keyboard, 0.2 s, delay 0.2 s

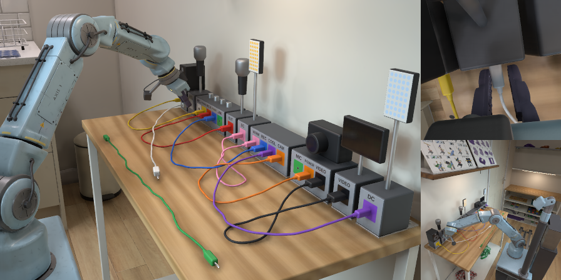R -86 362 1374, 45 86 21, 42 0 -91, 20. Base. Camera 1211, 0 34 94, 100 1 0

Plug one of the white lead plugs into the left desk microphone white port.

> a1 r4 x2
